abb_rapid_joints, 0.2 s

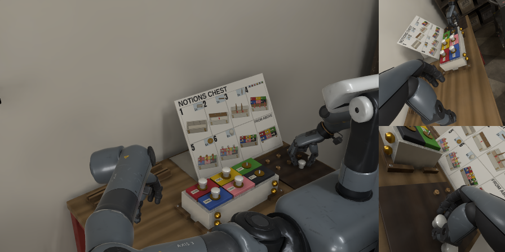R joints 84 96 -109 99 136 -31 -51, 538 -426 33, 0 0 -100, 77 64 0, 29, tips 17 24 123, 26 69 125, 6 69 125, -13 40 66. L joints 90 116 -83 136 125 -51 -28, 438 260 209, 1 0 -100, -52 85 0, 66, tips 17 -6 124, 27 -88 125, 6 -88 125, -13 -40 67. Torso joints 590. Base. Camera -333 623 936, 73 -47 -50, -54 -84 0
T_ROB_R: MoveAbsJ [83.9,96.2,-108.6,98.6,135.6,-31.1,-51.1], vmax, fine, tool0;
T_ROB_R: g_MoveTo 28.9;
T_ROB_R: Set_thumb [16.8,23.9,123.4];
T_ROB_R: Set_index [25.5,69.1,124.8];
T_ROB_R: Set_middle [5.6,69.4,124.5];
T_ROB_R: Set_ring [-13.1,40.1,66.4];
T_ROB_L: MoveAbsJ [90.1,116.3,-82.7,136.1,125.3,-50.5,-27.9], vmax, fine, tool0;
T_ROB_L: g_MoveTo 65.5;
T_ROB_L: Set_thumb [16.6,-5.7,123.8];
T_ROB_L: Set_index [27.3,-87.8,125.0];
T_ROB_L: Set_middle [5.6,-87.6,124.5];
T_ROB_L: Set_ring [-13.1,-40.3,66.5];
Set_torso [589.7];
Set_base [0.0,0.0,0.0];

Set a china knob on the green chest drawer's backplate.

T_ROB_R: g_MoveTo 21.4;
T_ROB_R: Set_thumb [16.8,26.9,123.4];
T_ROB_R: Set_index [24.5,64.1,124.8];
T_ROB_R: Set_middle [5.6,64.4,124.5];
T_ROB_R: Set_ring [-13.2,39.9,65.9];
T_ROB_L: g_MoveTo 65.8;
T_ROB_L: Set_thumb [16.8,-5.7,123.8];
T_ROB_L: Set_index [27.8,-88.4,125.0];
T_ROB_L: Set_ring [-13.2,-40.3,66.6];
